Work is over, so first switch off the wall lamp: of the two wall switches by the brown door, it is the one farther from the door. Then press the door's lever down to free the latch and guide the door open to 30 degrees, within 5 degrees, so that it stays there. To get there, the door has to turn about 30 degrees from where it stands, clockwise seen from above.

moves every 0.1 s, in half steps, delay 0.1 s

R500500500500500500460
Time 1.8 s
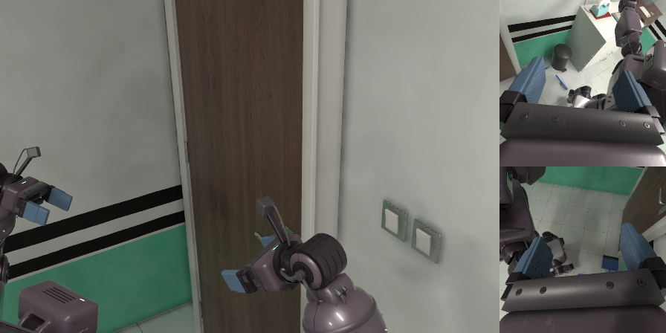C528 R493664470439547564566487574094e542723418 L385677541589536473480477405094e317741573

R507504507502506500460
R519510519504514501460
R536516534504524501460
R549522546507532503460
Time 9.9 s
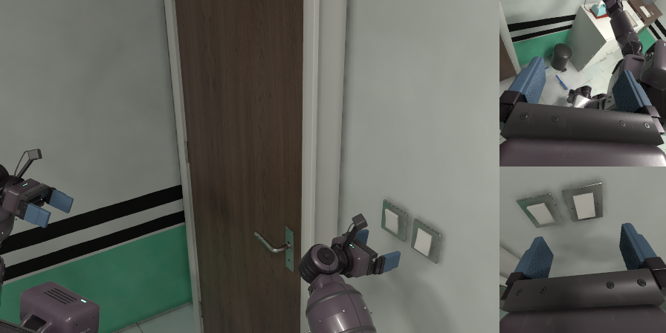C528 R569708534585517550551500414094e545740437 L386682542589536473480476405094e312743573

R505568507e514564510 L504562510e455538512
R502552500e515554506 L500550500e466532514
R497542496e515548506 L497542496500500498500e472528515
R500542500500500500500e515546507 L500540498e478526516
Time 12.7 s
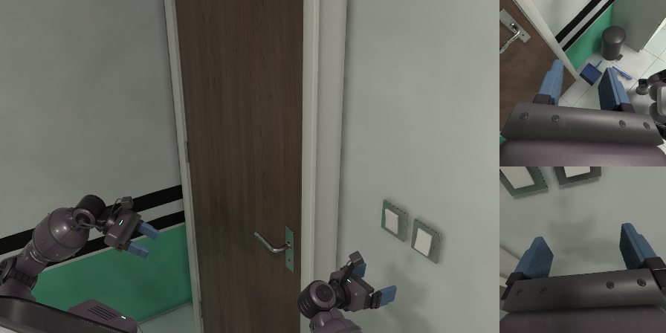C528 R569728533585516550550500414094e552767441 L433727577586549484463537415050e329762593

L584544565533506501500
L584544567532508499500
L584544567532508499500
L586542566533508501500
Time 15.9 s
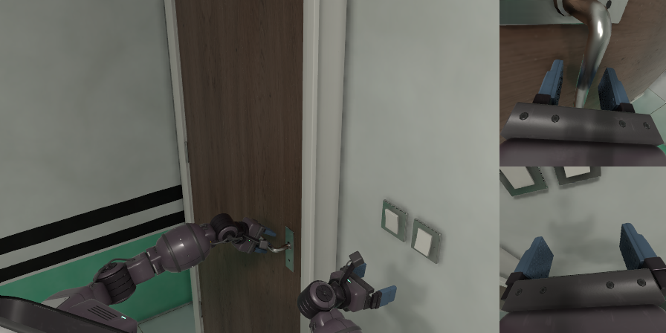C528 R569728533585516550550500414094e552767441 L506770642572556542452583472050e397762584

L500500500500500500460
L500500500500500500460
L500500500500500500460
hold
L500500500500500500460
L500500500500500500473
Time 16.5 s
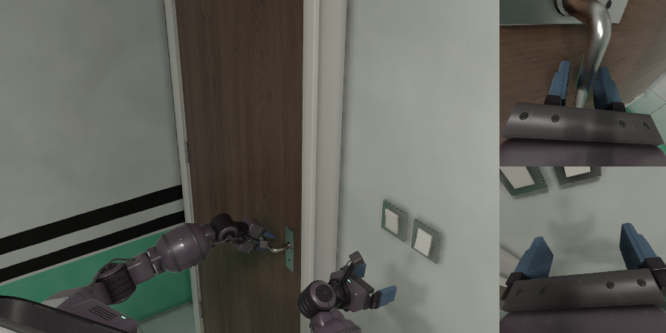C528 R569728533585516550550500414094e552767441 L506770642572556542452583472020e397762584

hold
hold
hold
hold
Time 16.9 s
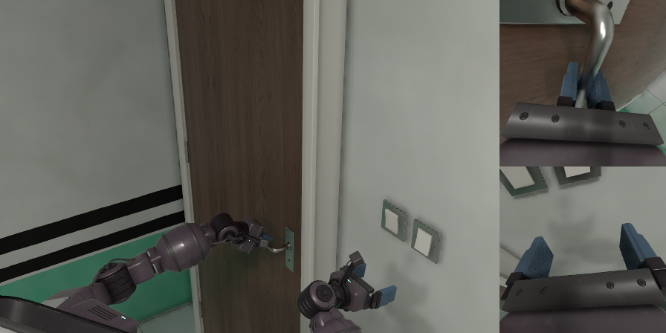C528 R569728533585516550550500414094e552767441 L506770642571556542453583469016e397762584

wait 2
L500506500498504498500
L502512498491504493500
L503522495477504486500
L505532493466502479500
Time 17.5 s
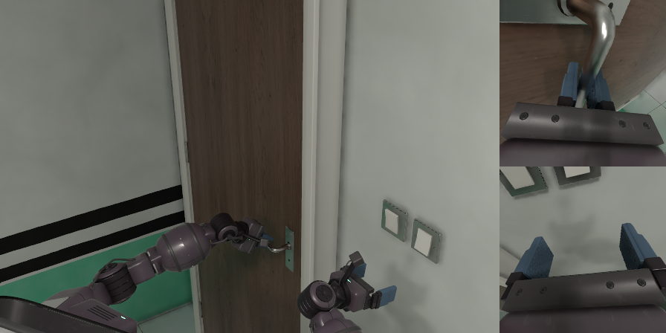C528 R569728533585516550550500414094e552767441 L506770641573556540454583467016e397763584

L507536491461502476500
L509536490461502476500
L510534488461502476500
L510534486462500478500
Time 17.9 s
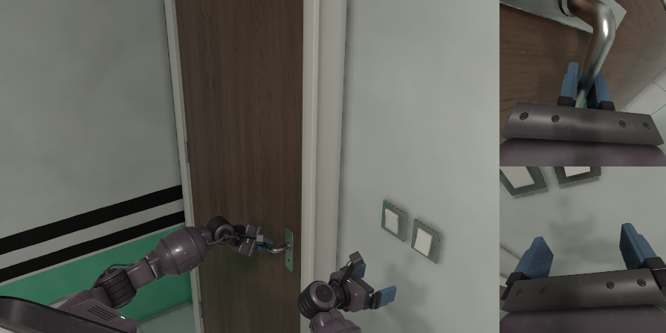C528 R569728533585516550550500414094e552767441 L506775640581553526466578447016e397768584

L511532484464500480500
L511530484466500481500
L507526485475500486500
L502522486482500491500
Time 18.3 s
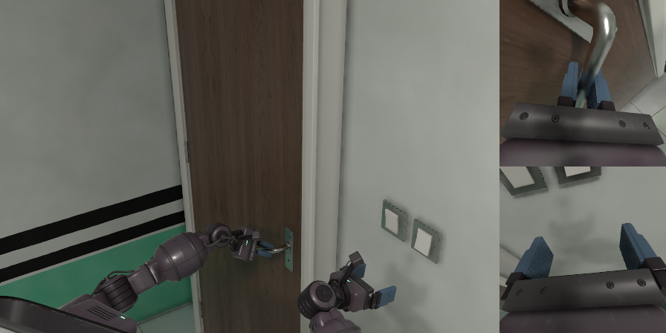C528 R569728533585516550550500414094e552767441 L507778638587546515475569432016e397773583

L493518485487502494500
L482518481491504495500
L465516474493508497500
L450514468494510499500
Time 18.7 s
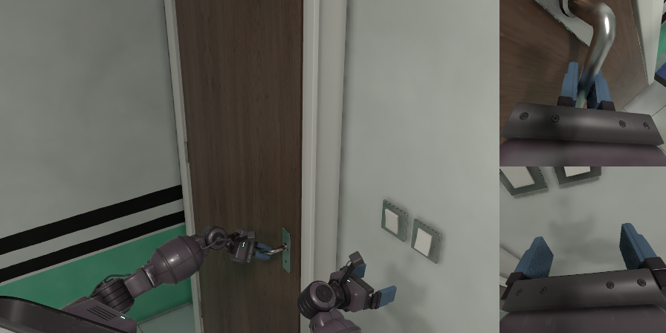C528 R569728533585516550550500414094e552767441 L504778636589544512475568431016e390777586

L431512467501514504500
L420508469507516507500e414536519
L412504470516516509500
L410500475518516511500
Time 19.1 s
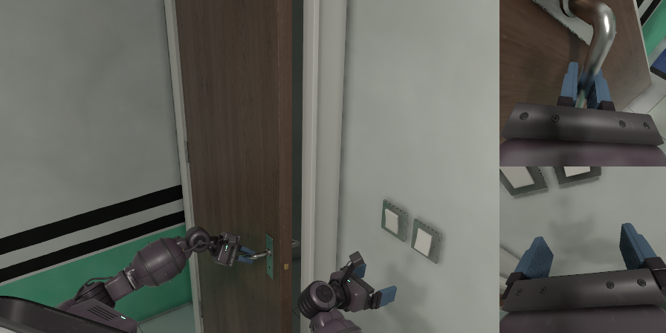C528 R569728533585516550550500414094e552767441 L488778630588546506467571438016e372783590

L411500479520516513500
L410498483522516512500
L408498485522516510500
L407498488522516510500
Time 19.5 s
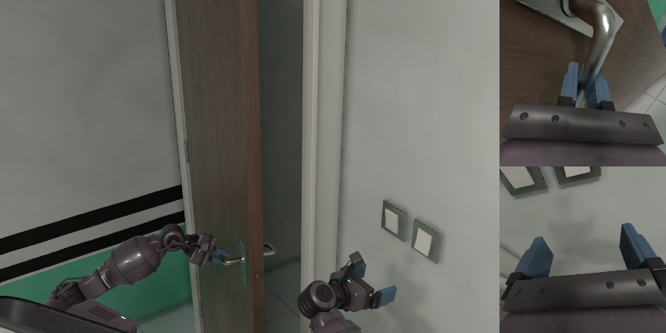C528 R569728533585516550550500414094e552767441 L469774626586551505455579458016e353783593

L407496492522516510500
L406496494524514510500
L406496498524514510500
L405496500524514508500
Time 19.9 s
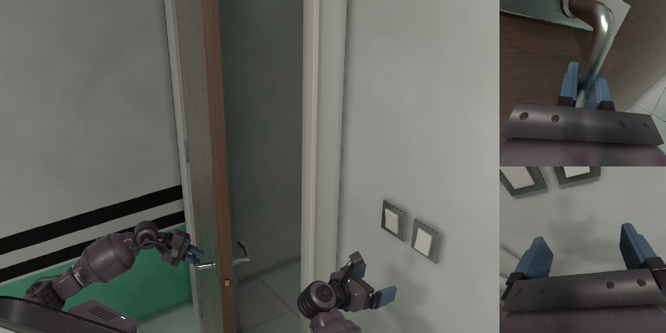C528 R569728533585516550550500414094e552767441 L449771623584554505448583480016e334781592

L405498502519514507500
L407500504513512504500
L426500507513510504500
L446500507513508502500
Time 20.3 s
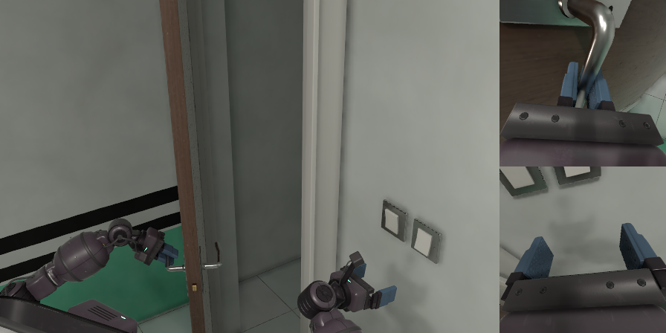C528 R569728533585516550550500414094e552767441 L430770622583555501445583493016e319780588

L469500507
R502504502 L481500507510502500500
L491500508
L497500507510500500500
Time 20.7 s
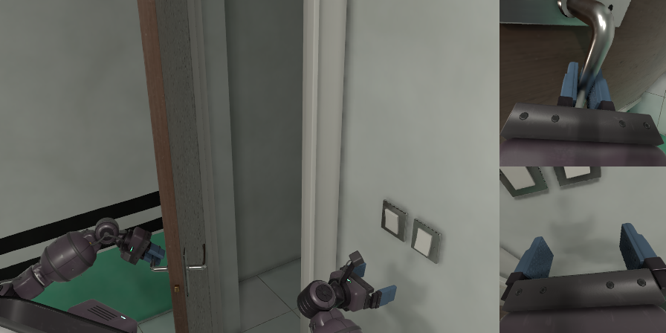C528 R569727533585516550550500414094e552767441 L424770622583556498444583496016e315779586

hold
hold
L499500506510500500534
hold
hold
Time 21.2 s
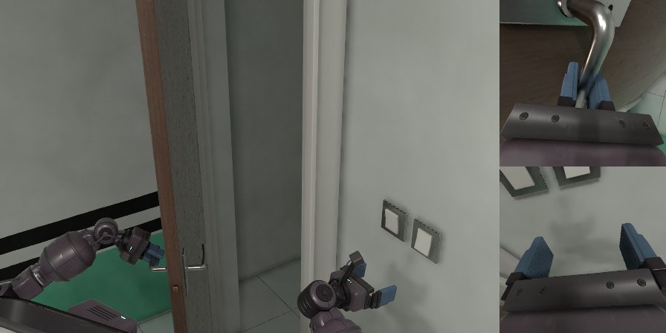C528 R569727533585516550550500414094e552767441 L424770623583556499444583497024e315779586

hold
hold
hold
L492496501
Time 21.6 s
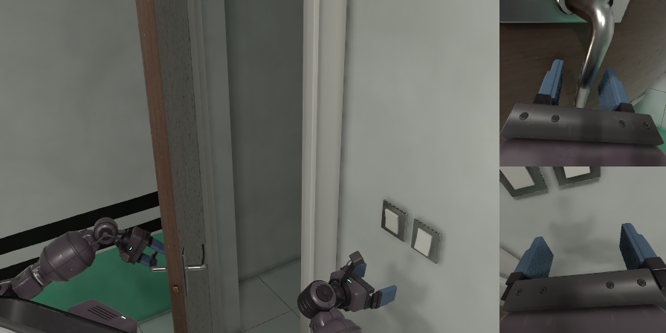C528 R569728533585516550550500414094e552767441 L424770623583556500444583500050e315779586

L480486499
L462474500
L445464499
L435458501
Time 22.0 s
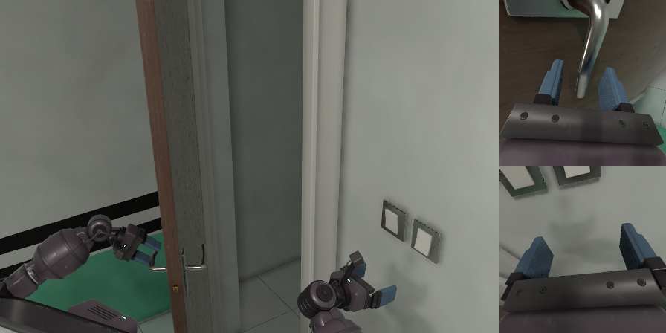C528 R569728533585516550550500414094e552767441 L416765623583556501444583500050e310776585

L433456499
L441462500500500500540
L455470500500500500540
L474482500498500500540
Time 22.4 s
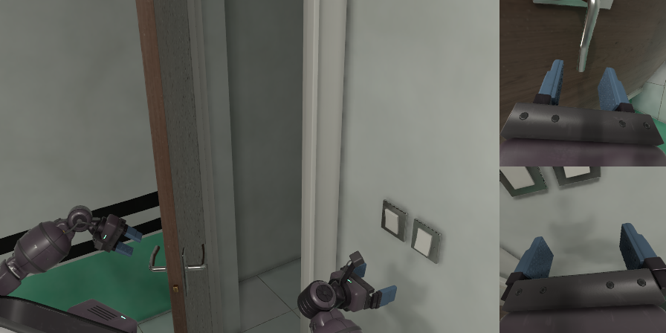C528 R569728533585516550550500414094e552767441 L405757623583556501444583500050e302771581

L488492500498500500540
L498498500500500500540
L500500500500500500527
hold
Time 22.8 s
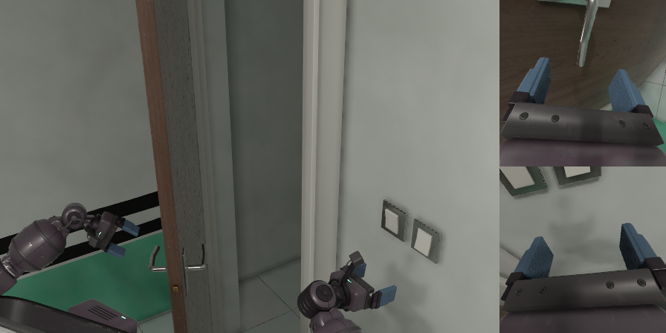C528 R569728533585516550550500414094e552767441 L403756623583556501444583499090e301771581

hold
hold
hold
hold
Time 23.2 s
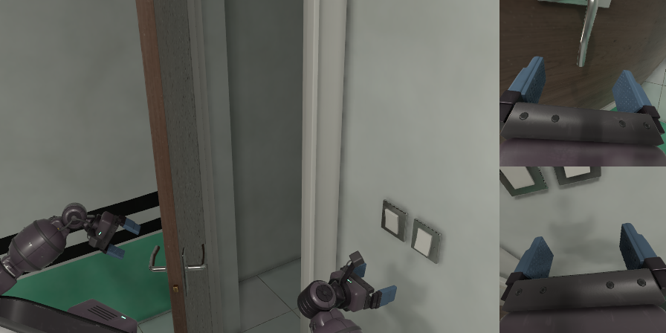C528 R569728533585516550550500414094e552767441 L403756623583556500444583499094e301771581

hold
hold
hold
hold
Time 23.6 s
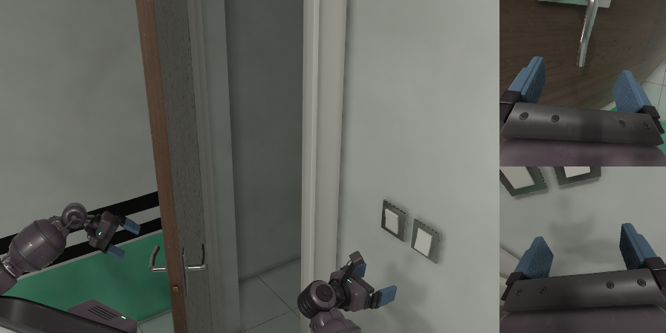C528 R569728533585516550550500414094e552767441 L403756623583556500444583499094e301771581

hold
hold
hold
hold
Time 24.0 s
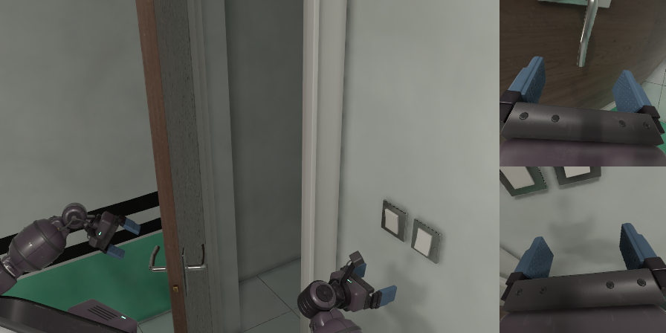C528 R569728533585516550550500414094e552767441 L403756623583556500444583499094e301771581

done
